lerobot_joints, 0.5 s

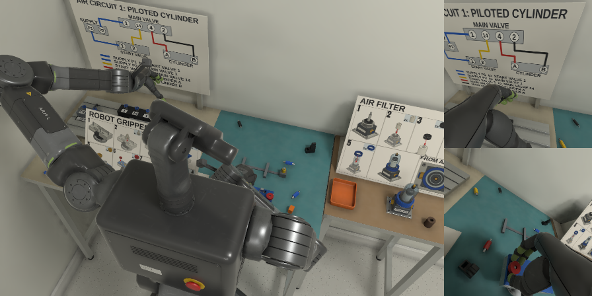R joints 24 15 -61 122 -8 -111 72, 343 -39 83, 0 0 -100, 97 -26 0, 21, tips 15 27 125, 24 63 126, 6 64 125, -10 42 56, -22 41 51. L joints -42 124 22 111 48 -24 125, 531 303 271, 29 -51 -81, -86 -50 0, 96, tips 15 12 123, 21 -106 124, 4 -106 125, -13 -107 122, -28 -104 102. Torso joints 381. Base. Camera -355 -198 1159, 61 19 -77, 30 -95 0
{"right_j1.pos": 24.2, "right_j2.pos": 14.8, "right_j3.pos": -60.7, "right_j4.pos": 122.0, "right_j5.pos": -8.1, "right_j6.pos": -111.0, "right_j7.pos": 72.0, "right_grip.pos": 22, "right_thumb_x.pos": 14.5, "right_thumb_y.pos": 27.3, "right_thumb_z.pos": 124.7, "right_index_x.pos": 24.1, "right_index_y.pos": 63.1, "right_index_z.pos": 125.6, "right_middle_x.pos": 5.8, "right_middle_y.pos": 63.7, "right_middle_z.pos": 125.3, "right_ring_x.pos": -10.5, "right_ring_y.pos": 42.2, "right_ring_z.pos": 56.0, "right_little_x.pos": -21.9, "right_little_y.pos": 41.5, "right_little_z.pos": 50.7, "left_j1.pos": -41.6, "left_j2.pos": 123.8, "left_j3.pos": 21.6, "left_j4.pos": 110.8, "left_j5.pos": 48.2, "left_j6.pos": -23.7, "left_j7.pos": 124.8, "left_grip.pos": 100, "left_thumb_x.pos": 15.0, "left_thumb_y.pos": 12.0, "left_thumb_z.pos": 123.1, "left_index_x.pos": 21.1, "left_index_y.pos": -105.7, "left_index_z.pos": 124.2, "left_middle_x.pos": 4.0, "left_middle_y.pos": -106.2, "left_middle_z.pos": 125.3, "left_ring_x.pos": -12.5, "left_ring_y.pos": -106.9, "left_ring_z.pos": 121.5, "left_little_x.pos": -28.1, "left_little_y.pos": -104.4, "left_little_z.pos": 102.2, "t1.pos": 380.9, "forward.pos": 0.0, "left.pos": 0.0, "turn_left.pos": 0.0}

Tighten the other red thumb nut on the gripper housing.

{"right_j1.pos": 24.2, "right_j2.pos": 14.8, "right_j3.pos": -60.8, "right_j4.pos": 122.0, "right_j5.pos": -8.1, "right_j6.pos": -111.0, "right_j7.pos": 72.0, "right_grip.pos": 31, "right_thumb_x.pos": 15.5, "right_thumb_y.pos": 24.3, "right_thumb_z.pos": 124.7, "right_index_x.pos": 24.0, "right_index_y.pos": 68.8, "right_index_z.pos": 125.6, "right_middle_x.pos": 5.8, "right_middle_y.pos": 68.3, "right_middle_z.pos": 125.3, "right_ring_x.pos": -9.5, "right_ring_y.pos": 39.1, "right_ring_z.pos": 60.6, "right_little_x.pos": -21.0, "right_little_y.pos": 39.2, "right_little_z.pos": 57.3, "left_j1.pos": -41.6, "left_j2.pos": 123.8, "left_j3.pos": 21.6, "left_j4.pos": 110.8, "left_j5.pos": 48.2, "left_j6.pos": -23.7, "left_j7.pos": 124.8, "left_grip.pos": 100, "left_thumb_x.pos": 15.0, "left_thumb_y.pos": 11.9, "left_thumb_z.pos": 123.1, "left_index_x.pos": 21.1, "left_index_y.pos": -105.6, "left_index_z.pos": 124.2, "left_middle_x.pos": 4.0, "left_middle_y.pos": -106.2, "left_middle_z.pos": 125.3, "left_ring_x.pos": -12.6, "left_ring_y.pos": -106.9, "left_ring_z.pos": 121.5, "left_little_x.pos": -28.2, "left_little_y.pos": -104.3, "left_little_z.pos": 102.2, "t1.pos": 380.9, "forward.pos": 0.0, "left.pos": 0.0, "turn_left.pos": 0.0}
